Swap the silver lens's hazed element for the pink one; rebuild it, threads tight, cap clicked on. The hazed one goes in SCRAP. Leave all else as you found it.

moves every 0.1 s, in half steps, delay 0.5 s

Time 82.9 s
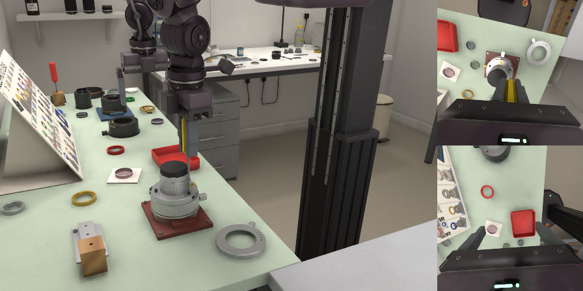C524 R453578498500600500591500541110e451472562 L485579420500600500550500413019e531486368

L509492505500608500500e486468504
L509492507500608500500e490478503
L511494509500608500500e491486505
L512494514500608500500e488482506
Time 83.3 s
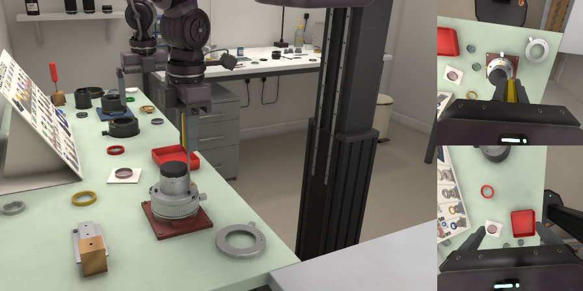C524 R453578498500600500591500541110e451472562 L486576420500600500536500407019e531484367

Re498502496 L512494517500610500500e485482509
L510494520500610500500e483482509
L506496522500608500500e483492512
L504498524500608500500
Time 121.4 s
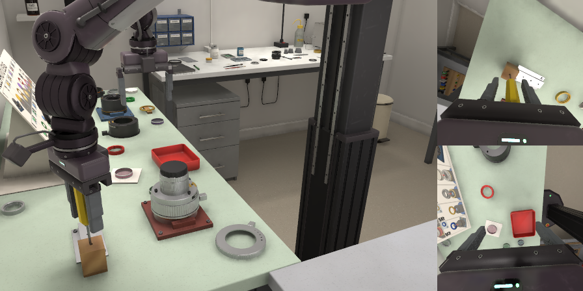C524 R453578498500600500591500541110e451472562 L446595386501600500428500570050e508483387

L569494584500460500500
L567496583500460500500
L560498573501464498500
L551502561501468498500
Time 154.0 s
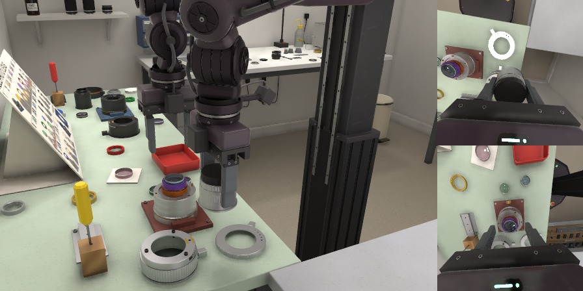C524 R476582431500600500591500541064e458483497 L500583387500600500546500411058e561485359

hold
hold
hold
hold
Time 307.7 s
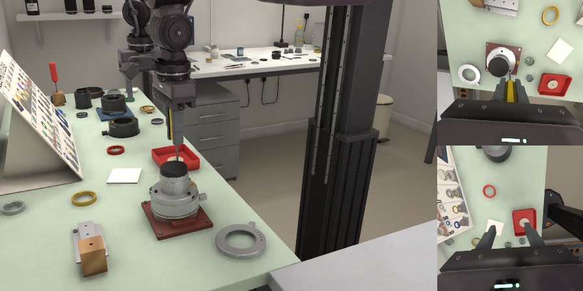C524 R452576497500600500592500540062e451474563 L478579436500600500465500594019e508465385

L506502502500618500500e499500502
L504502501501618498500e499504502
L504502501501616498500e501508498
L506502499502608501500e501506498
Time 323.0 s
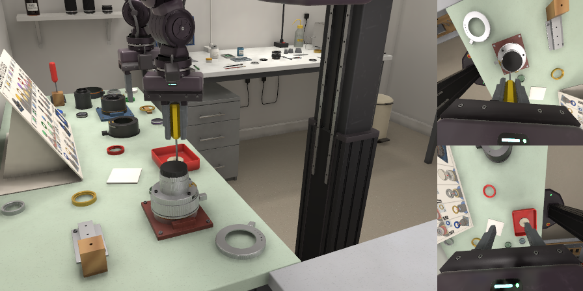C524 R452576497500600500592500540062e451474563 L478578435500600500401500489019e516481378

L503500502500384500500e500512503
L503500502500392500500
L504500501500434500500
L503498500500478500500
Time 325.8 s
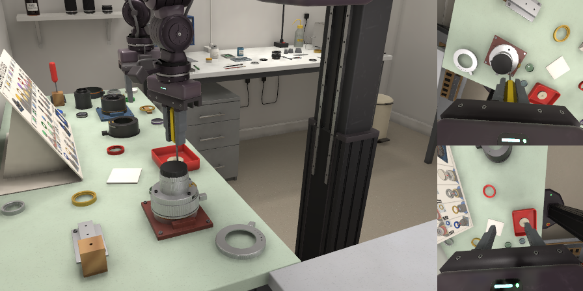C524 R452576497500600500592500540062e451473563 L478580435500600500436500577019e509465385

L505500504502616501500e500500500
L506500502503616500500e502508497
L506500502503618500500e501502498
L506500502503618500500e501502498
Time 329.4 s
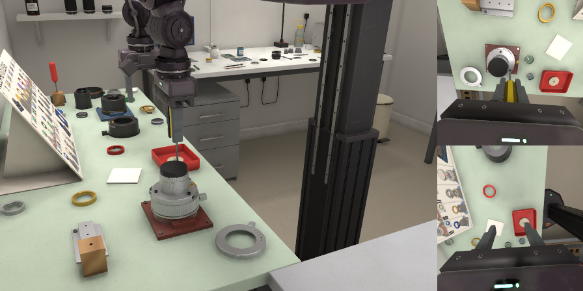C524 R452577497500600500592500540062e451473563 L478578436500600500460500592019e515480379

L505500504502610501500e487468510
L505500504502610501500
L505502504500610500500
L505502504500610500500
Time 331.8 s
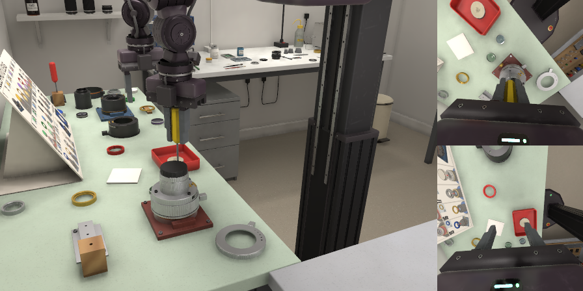C524 R451577497500600500592500540062e451474563 L479580437500600500590500457020e508464386

L447500476500436500500
L445502460500422500500
L444500441499408502500
L454500423500398503500
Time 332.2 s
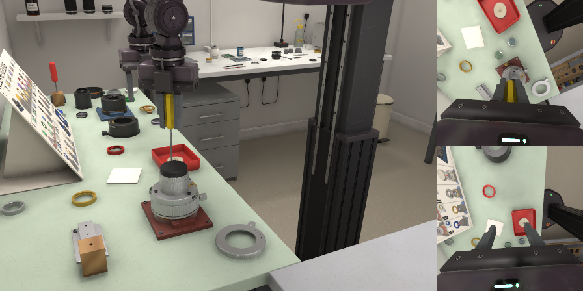C524 R452576497500600500592500540062e451473563 L474573440500600500599500487020e507463387

L464500410500392503500
L473502402500390500500
L477502400500390500500
L478500401500390500500
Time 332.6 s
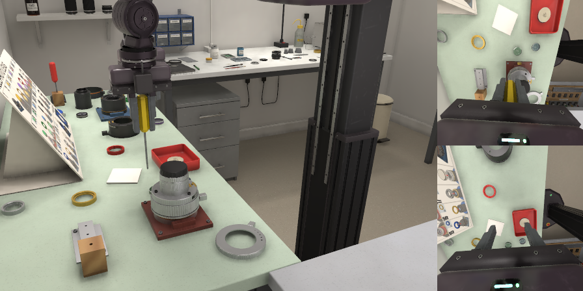C524 R452577497500600500592500540062e451474563 L460573434501600500590499543020e506467388

L479500404500394500500
L484502414500404500500
L486502428499416502500
L489506443497432500500
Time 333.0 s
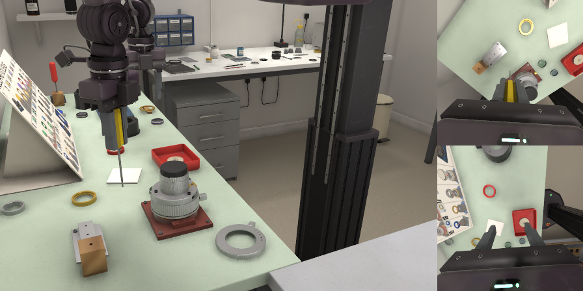C524 R452577497500600500592500540062e451474563 L452574413500600500529500596020e511473382

L494512459498448499500
L498518480500472500500
L501520496499492502500
L503520502
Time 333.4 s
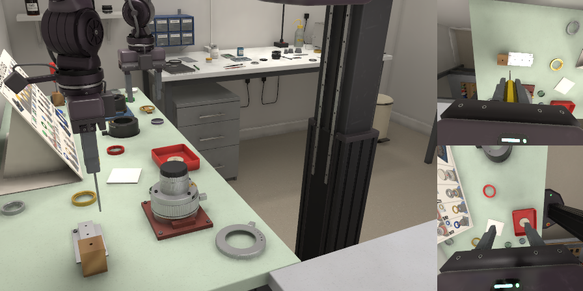C524 R452577497500600500592500540062e451474563 L448575393500600501453499588020e515478378

L504518501
L503516500
L503516500
hold
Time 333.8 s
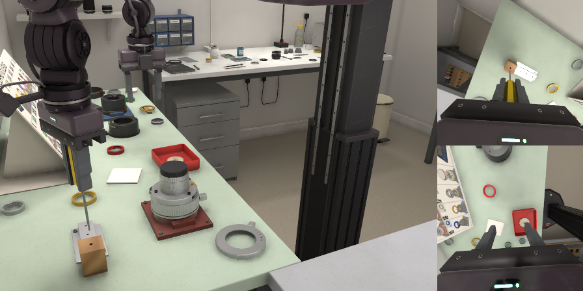C524 R452577497500600500592500540062e451474563 L446578385500600500427500568020e515481379

L503500502
hold
hold
hold
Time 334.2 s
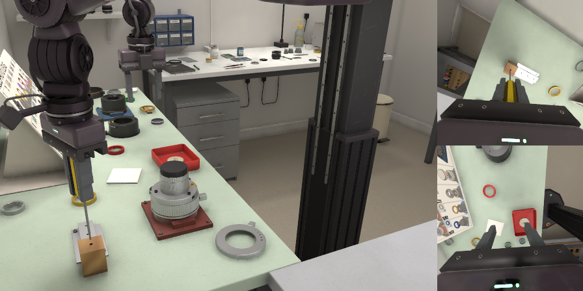C524 R452576497500600500592500540062e451474563 L446583385500600500427500569020e514483380

hold
L502500501
L502502501
L502506501
L503508500
L504508501
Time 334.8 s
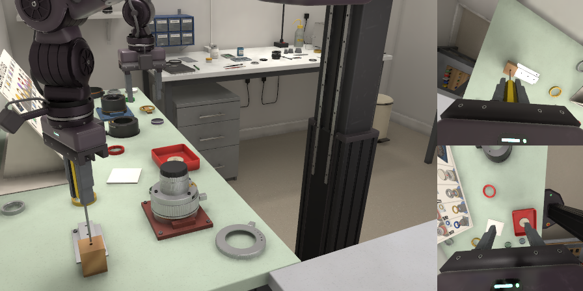C524 R452577497500600500592500540062e451474563 L446583386500600500427500569020e514484381

L504508501
hold
hold
hold
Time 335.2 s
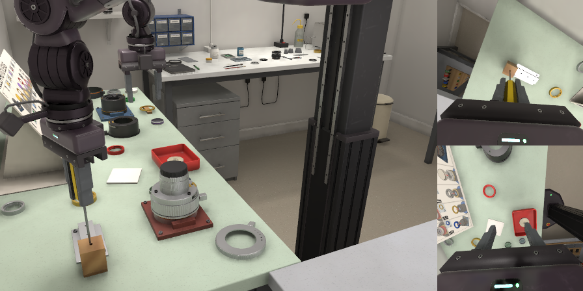C524 R452577497500600500592500540062e451474563 L445585386500600500427500569020e513485382

hold
L504500501
L504504501
L504506501
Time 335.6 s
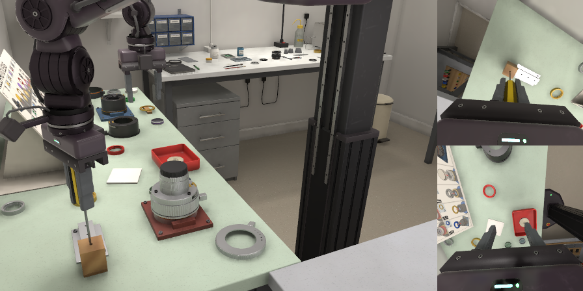C524 R452577497500600500592500540062e451474563 L445586386500600500427500569020e513486382

L503506502
L503506502
L504506501
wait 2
L503498500
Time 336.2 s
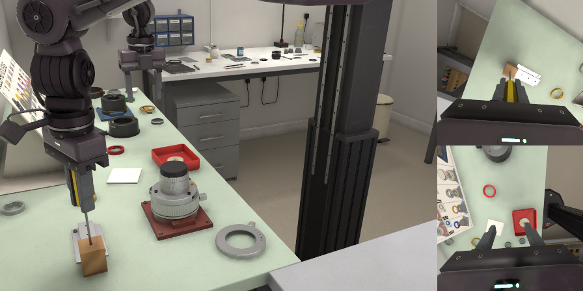C524 R452577497500600500592500540062e451474563 L445588386500600500427500569020e513486382

hold
L503498502500500500507
L503504502
L503510500
L503516500
L504520501
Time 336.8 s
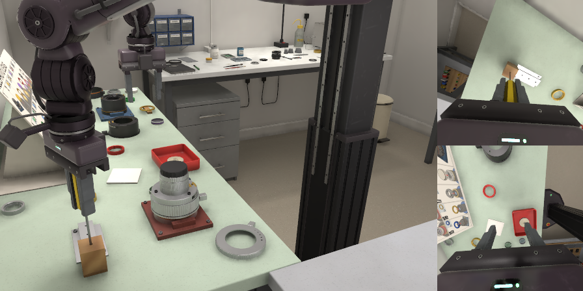C524 R452577497500600500592500540062e451474563 L445589386500600500427500569020e513487383

L504522501
L504520501500500500530
L503510500
hold
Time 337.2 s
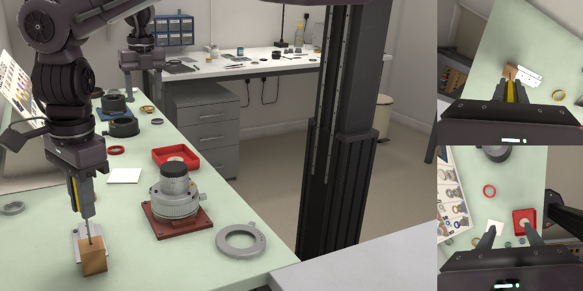C524 R452577497500600500592500540062e451474563 L445591386500600500427500569020e512488384

hold
L504498501
hold
hold
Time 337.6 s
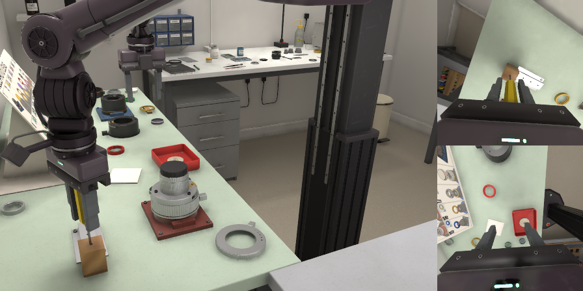C524 R452577497500600500592500540062e451474563 L445596386500600500427500569041e511491386

hold
hold
L506498502
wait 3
L513484513
L525470527500500500540e514480476
L540462536500498500540e526476464
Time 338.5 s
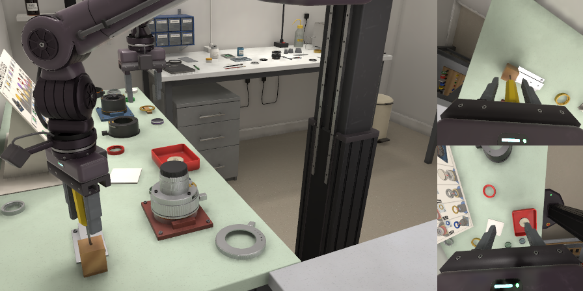C524 R452577497500600500592500540062e451474563 L445596386500600500427500569050e511491386

L553462542500496500540e536480460
L567474535500492500540
L581488523500488500540
L599498519503484500540
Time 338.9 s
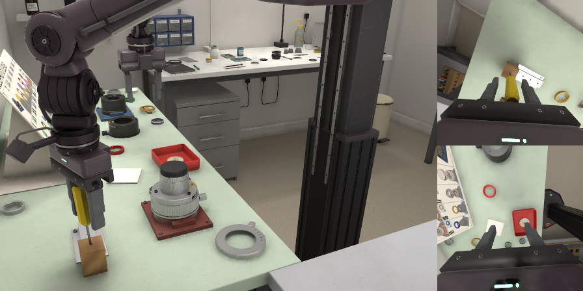C524 R452577497500600500592500540062e451474563 L447593388500600500427500569050e513490385

L610502518503482500529
L618504519501482498500
L616504520500480500500
L609504520500482500500e564496477
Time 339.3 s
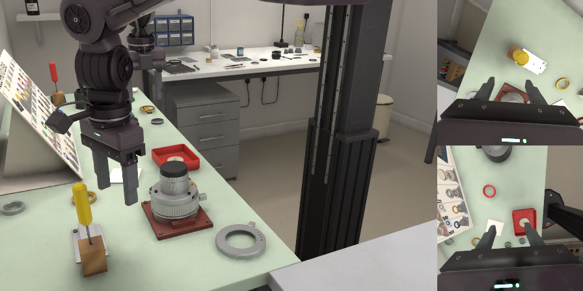C524 R452576497500600500592500540062e451474563 L459587396500600499424500565074e521486375

L600504518501484498500
L587512515501486498500
L576524514500486500500
L555544510500486500500
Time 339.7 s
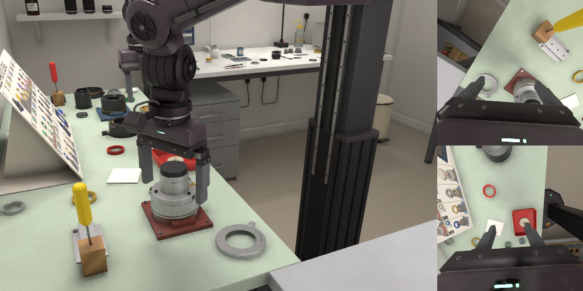C524 R452576497500600500592500540062e451474563 L484588399500600500416500554110e538486365

L535560507500488500500
L518562504500492500500
L506552502
L502538501
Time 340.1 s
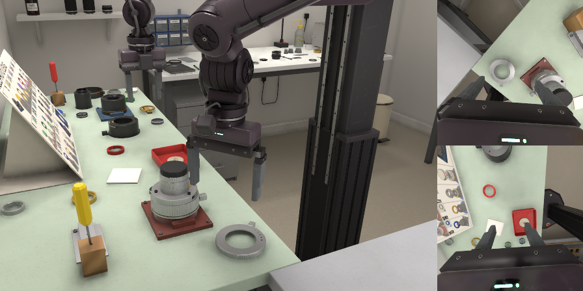C524 R452576497500600500592500540062e451474563 L505590403500600500410500543110e553486360

L502524501
L502510501
L502502501
hold
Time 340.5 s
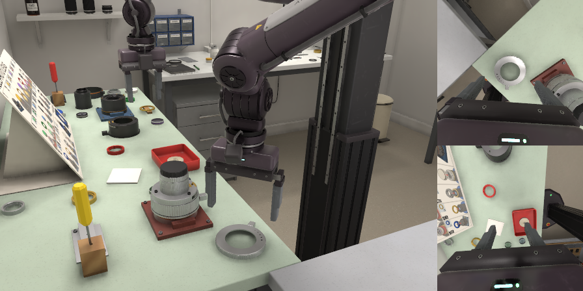C524 R452576497500600500592500540062e451474563 L511603404500600500406500535110e557491361

hold
hold
hold
hold
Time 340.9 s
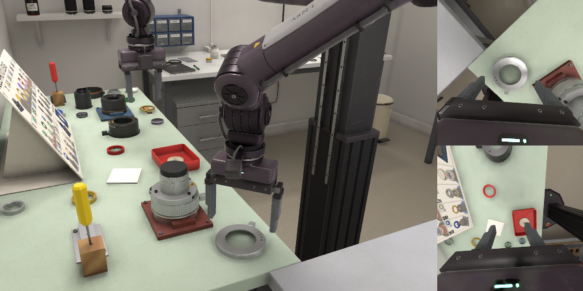C524 R452576497500600500592500540062e451474563 L511607404499600500407500535110e556494362

L499498502
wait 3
L503516500
L501534498500502500500
L502540501e479516511
L500536500
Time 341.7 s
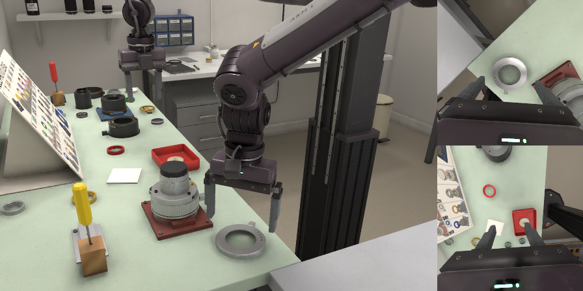C524 R452576497500600500592500540062e451474563 L511607404499600500407499535110e556494362

L502528501500500500500
L504518501
L502508501
hold
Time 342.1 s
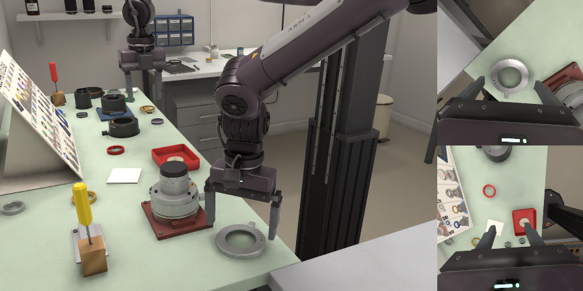C524 R452576497500600500592500540062e451474563 L511612404500600500407500536110e555496363

hold
L503498500500500500470
hold
hold
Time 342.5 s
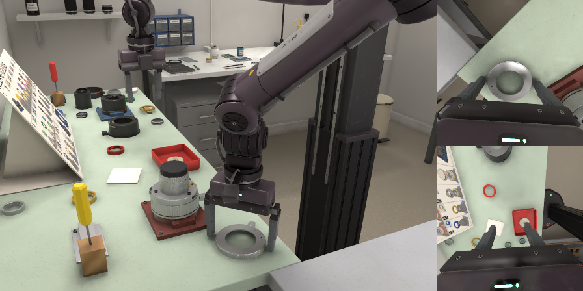C524 R452577497500600500592500540062e451474563 L511618404500600500407500536110e552498364

hold
hold
hold
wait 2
L502480501
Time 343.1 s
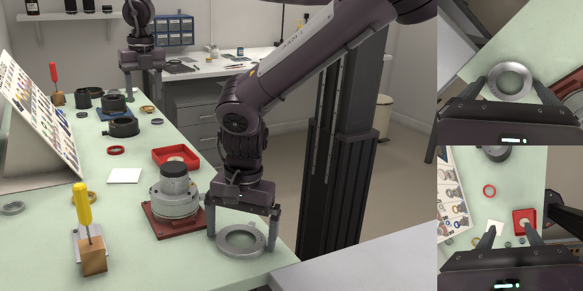C524 R452577497500600500592500540062e451474563 L511618404500600500407500536103e552498364

L502456501
L500430500
L502412501
L500404503
L496406505
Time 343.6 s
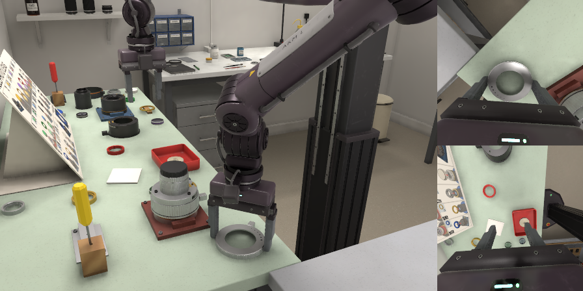C524 R452577497500600500592500540062e451474563 L511618404500600500407500536096e552498364

L485416513
L467432525e459478501
L448458538e429496513
L430482547e413510523
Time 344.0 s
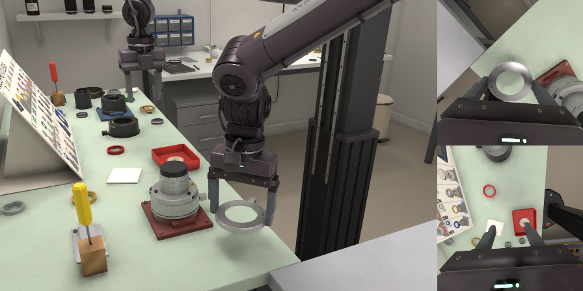C524 R452576497500600500592500540062e451474563 L511601404499600500407499536096e556492361

L422494553
L423498556
L431500552
L440500544499498502500
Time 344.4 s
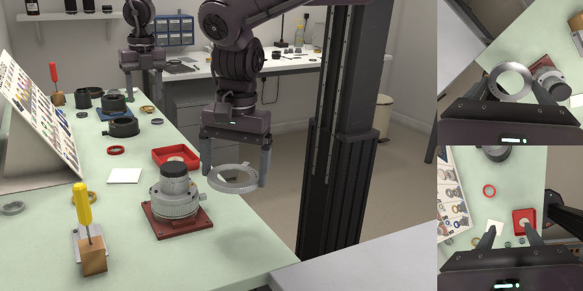C524 R452576497500600500592500540062e451474563 L505584407499600500407499536096e555485360

L453506534
L465514526
L480520515
L493520505
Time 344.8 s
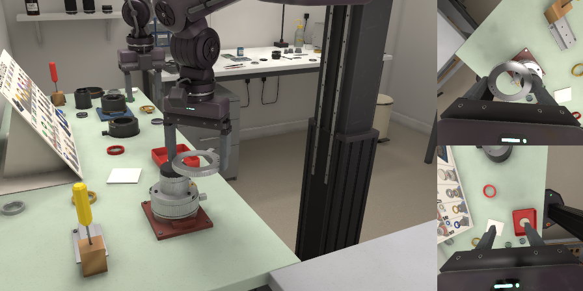C524 R452577497500600500592500540062e451474563 L488584419500600500407500536096e536488366

L501512498
L504504498
hold
hold
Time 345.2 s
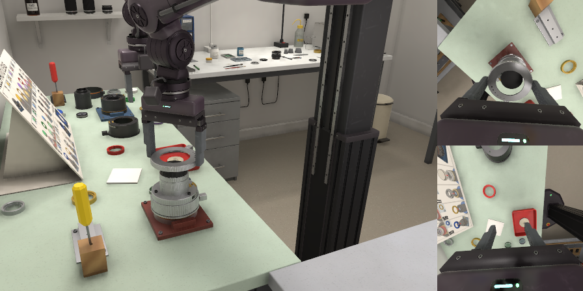C524 R452577497500600500592500540062e451474563 L478586426500600500406500535096e524491374

hold
hold
L502504501
L503508500
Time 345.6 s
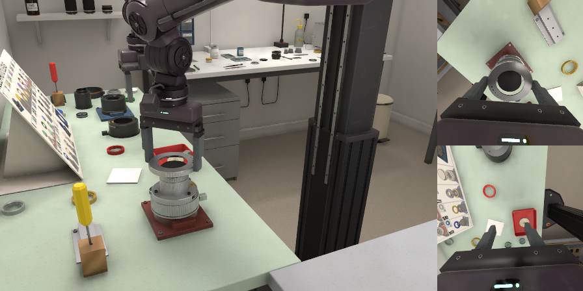C524 R452577497500600500592500540062e451474563 L477589426500600500406500535096e523493375

L504512501
L503514500
L503514500
L503514500
L502516501
L503516500
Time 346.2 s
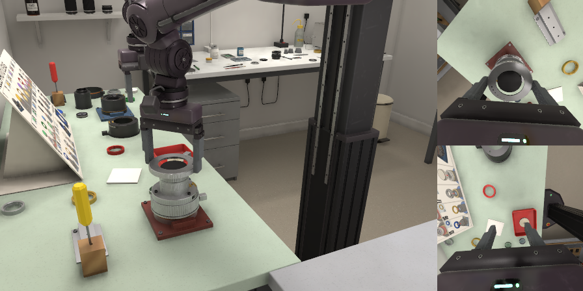C524 R452577497500600500592500540062e451474563 L477590426500600500406500535096e523493376

L501514498
L500512500
L502506501
hold
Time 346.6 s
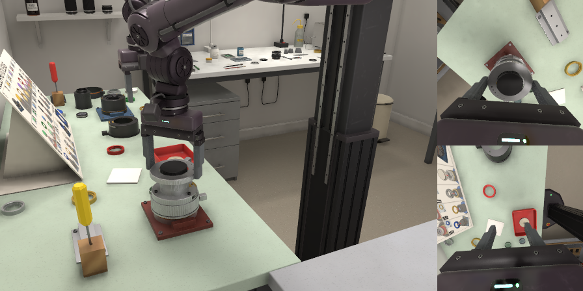C524 R452577497500600500592500540062e451474563 L477593426500600500406500535096e523495376

hold
L503506500
L503514500
L503514500
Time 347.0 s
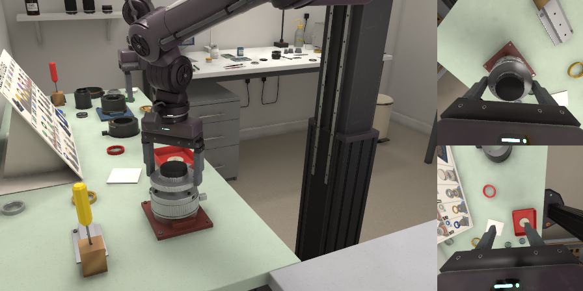C524 R452577497500600500592500540062e451474563 L477597426500600500406500535096e523496377

L502510501
L503508500
L503506500
hold
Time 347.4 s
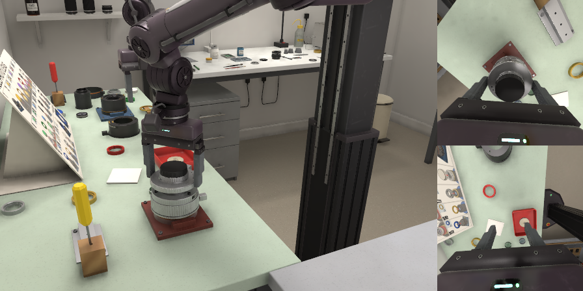C524 R452577497500600500592500540062e451474563 L477598426500600500406500535096e523497377

L502500501
hold
hold
L503500500501500498514
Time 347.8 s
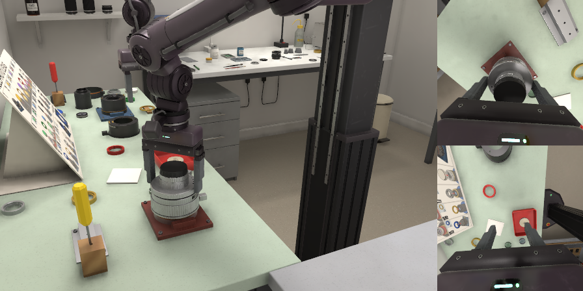C524 R452577497500600500592500540062e451474563 L477601426500600500406500535096e523498378

hold
hold
hold
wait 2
L503486500
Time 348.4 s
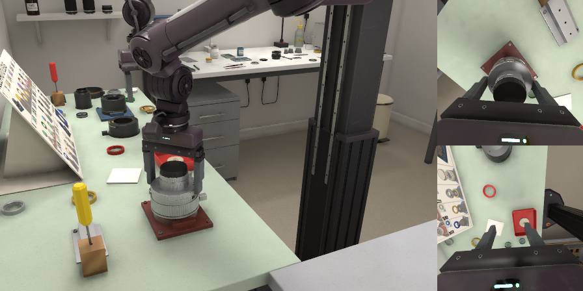C524 R452577497500600500592500540062e451474563 L477601426500600500406500535096e523498378

L502462501
L502440501e497470488
L503422500e497460485
L509418492e500452480
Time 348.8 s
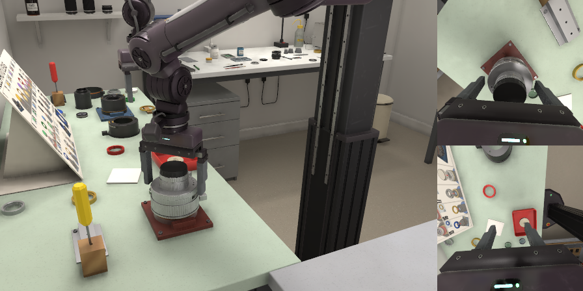C524 R452577497500600500592500540062e451474563 L477601426500600500406500535110e523499378

L522426484e507440475
L542444472500500500500e523438467
L562462457e546450460
L575474447
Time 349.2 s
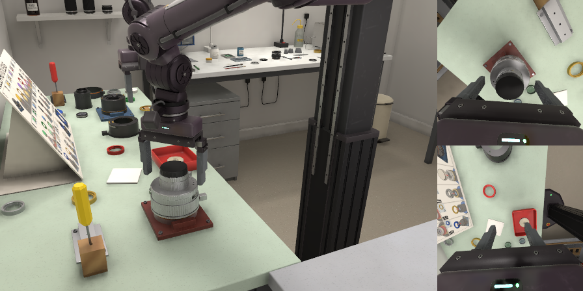C524 R452577497500600500592500540062e451474563 L477594426500600500407500536110e523495376

L579478445
L572482450
L561484459
L545488469
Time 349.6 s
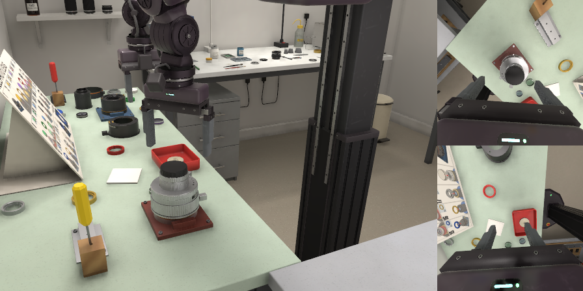C524 R452577497500600500592500540062e451474563 L482578423500600500406500535110e526482370

L530492481
L517496491
L508498496
hold
